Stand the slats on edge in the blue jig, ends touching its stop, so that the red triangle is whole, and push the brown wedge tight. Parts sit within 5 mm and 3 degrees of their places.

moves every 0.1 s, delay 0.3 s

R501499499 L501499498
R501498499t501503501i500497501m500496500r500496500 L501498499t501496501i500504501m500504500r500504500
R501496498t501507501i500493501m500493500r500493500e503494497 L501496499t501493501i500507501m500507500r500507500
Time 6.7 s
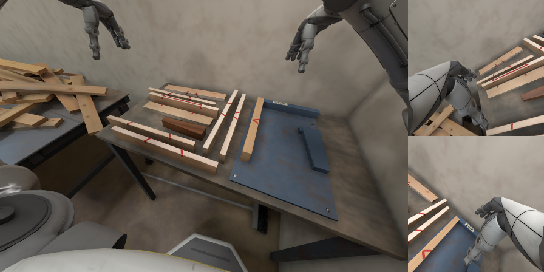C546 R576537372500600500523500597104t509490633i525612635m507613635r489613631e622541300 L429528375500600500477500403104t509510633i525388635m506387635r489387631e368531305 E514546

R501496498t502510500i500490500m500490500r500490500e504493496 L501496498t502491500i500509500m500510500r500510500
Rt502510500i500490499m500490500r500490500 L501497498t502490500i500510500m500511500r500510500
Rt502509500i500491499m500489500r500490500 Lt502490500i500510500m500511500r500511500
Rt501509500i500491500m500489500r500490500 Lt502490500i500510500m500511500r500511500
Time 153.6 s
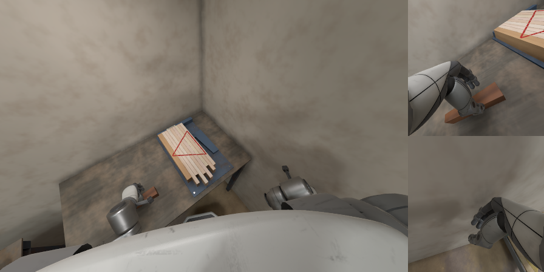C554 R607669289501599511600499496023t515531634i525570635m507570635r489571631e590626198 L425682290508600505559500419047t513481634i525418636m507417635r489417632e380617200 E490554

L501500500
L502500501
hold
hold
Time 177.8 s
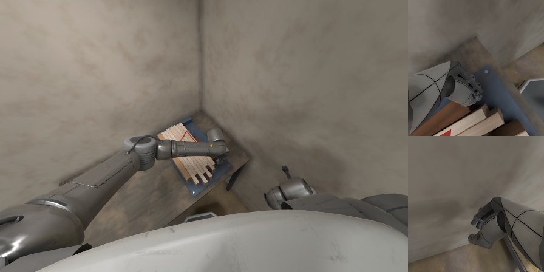C554 R606669290501599511600500496023t515531634i525570635m507570635r489571631e589626199 L524693342472590468426458448000t518455634i525445635m506446635r490445631e445604309 E490554

L484500519
L485500518
L487499517
hold
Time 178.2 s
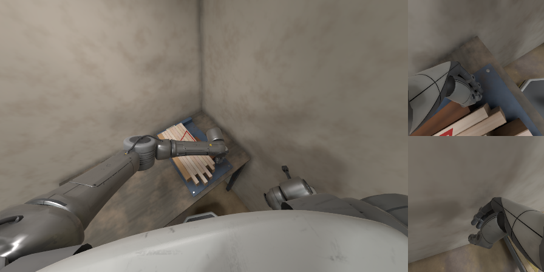C554 R606669290501599511600500496023t515531634i525570635m507570635r489571631e589626199 L522693343472590468426458447000t518455634i525445635m506446635r490445631e444604310 E490554

hold
L487500516
L486500517
L486499518
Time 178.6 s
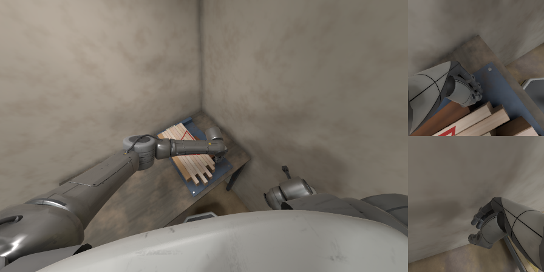C554 R606669290501599511600500496023t515531634i525570635m507570635r489571631e589626199 L521693344472590468426458447000t518455634i525445635m506446635r491445631e444604310 E490554

L487499517
hold
L488500516
hold
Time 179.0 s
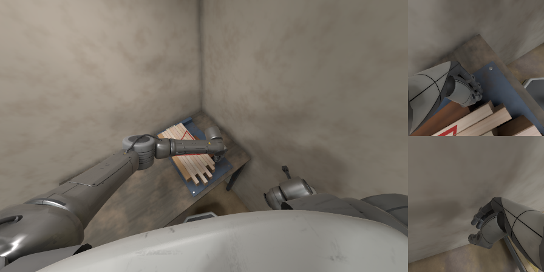C554 R606669290501599511600500496023t515531634i525570635m507570635r489571631e589626199 L521693345472590468426458447000t518455634i525445635m506446635r491445631e444604310 E490554

hold
L491499513
L493499511t499503500i500497500m501495500r499494501
L498498507t498512501i501487501m501487501r498484502
L504497502t497518501i502481501m500483500r499480501
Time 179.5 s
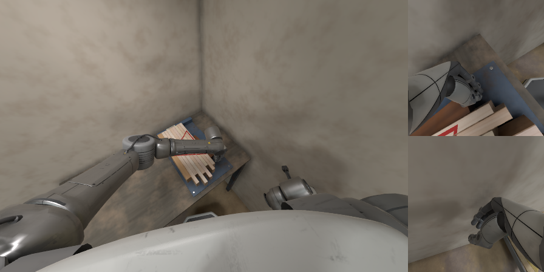C554 R606669290501599511600500496023t515531634i525570635m507570635r489571631e589626199 L521693345472590468426458447000t518455634i525445635m506446635r490446631e444604310 E490554

L509497495t497516500i500483500m500483500
L513494489r498491499
L514487486r499494499
L513478486t500501500i499499500r500497500
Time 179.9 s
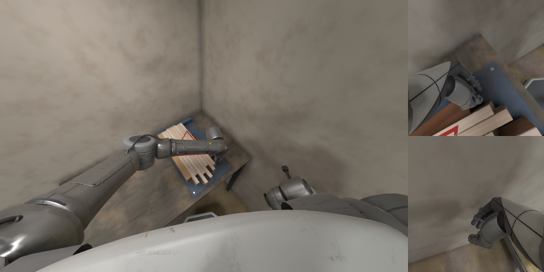C554 R607669289501599511600499496023t515531634i525570635m507570635r489571631e590626198 L523693344471590468427458446022t515469635i526430636m507431635r490430632e446604308 E490554

L510469489501500498500e494489509
L507462492502500497500
L504459494504500494500
L502460494506500492500
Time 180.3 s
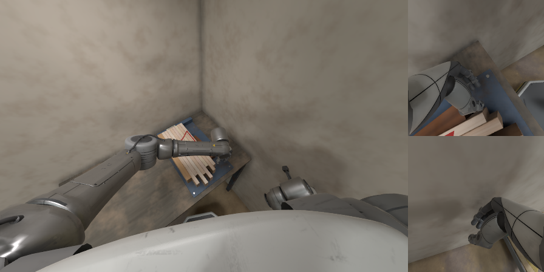C554 R607669289501599511600499496023t515531634i525570635m507570635r489571631e589626197 L529686339472591468427458445035t514475634i525424636m507424635r489423631e445602310 E490554

L501469494505500492500
L500479495503500494500
L500489498502500497500
hold
